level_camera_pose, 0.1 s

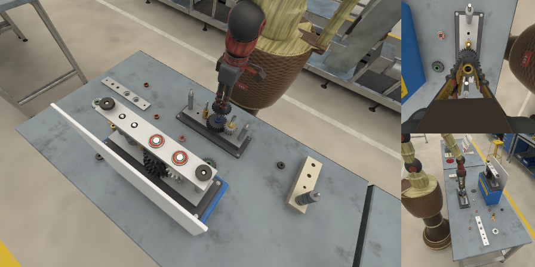R 120 485 423, 0 100 0, 51 0 86, 25. Base. Camera 675, 7 86 51, 100 -8 0
R530621356500600500551500586025 B500500500

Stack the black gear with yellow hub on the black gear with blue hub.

R530623356500600500551500586000
